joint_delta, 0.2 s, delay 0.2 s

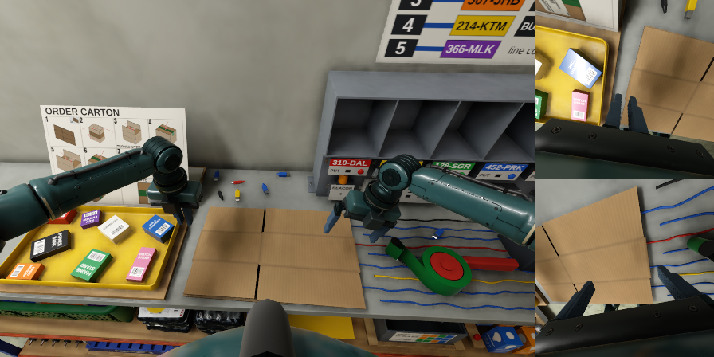R joints 56 44 -74 86 77 -71 42, 487 -205 107, 1 24 -97, -8 -97 -24, 110. L joints 62 35 -78 76 69 -81 36, 522 209 115, 0 0 -100, -9 -100 0, 13. Torso joints 484. Base. Head 0 44. Camera 111 0 656, 72 0 -70, 0 -100 0

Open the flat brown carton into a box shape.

R475475474445490553474500 L472476473439489563479488 T499 B500500500
